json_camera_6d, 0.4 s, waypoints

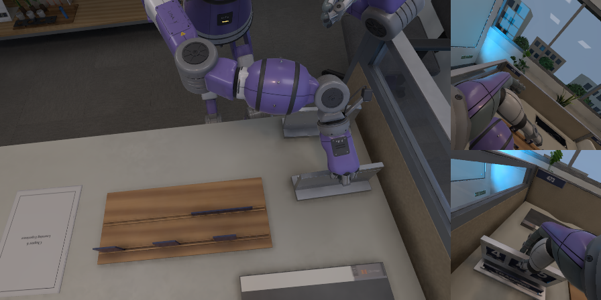R 298 52 653, 28 42 86, 11 88 -47, 13, tips 15 33 124, 23 60 126, 7 61 126, -10 41 61. L 107 -238 373, -72 69 8, -63 -70 35, 96, tips 15 12 123, 21 -106 124, 4 -106 125, -13 -107 122. Base. Camera 729, -7 -47 -88
{"right": {"position": [0.298, 0.052, 0.653], "rotation": [0.955, -0.228, -0.192, 0.115, 0.876, -0.468], "gripper": 0.013, "thumb": [0.015, 0.033, 0.124], "index": [0.023, 0.060, 0.126], "middle": [0.007, 0.061, 0.126], "ring": [-0.010, 0.041, 0.061]}, "left": {"position": [0.107, -0.238, 0.373], "rotation": [-0.291, -0.203, -0.935, -0.627, -0.698, 0.347], "gripper": 0.096, "thumb": [0.015, 0.012, 0.123], "index": [0.021, -0.106, 0.124], "middle": [0.004, -0.106, 0.125], "ring": [-0.013, -0.107, 0.122]}, "base": [0.000, 0.000, 0.000]}

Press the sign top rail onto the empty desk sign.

{"right": {"position": [0.291, 0.042, 0.635], "rotation": [0.958, -0.222, -0.179, 0.115, 0.875, -0.470], "gripper": 0.026, "thumb": [0.015, 0.027, 0.124], "index": [0.023, 0.067, 0.126], "middle": [0.007, 0.067, 0.126], "ring": [-0.010, 0.040, 0.064]}, "left": {"position": [0.107, -0.238, 0.373], "rotation": [-0.291, -0.203, -0.935, -0.627, -0.698, 0.346], "gripper": 0.096, "thumb": [0.015, 0.012, 0.123], "index": [0.021, -0.106, 0.124], "middle": [0.004, -0.106, 0.125], "ring": [-0.013, -0.107, 0.122]}, "base": [0.000, -0.001, 0.001]}
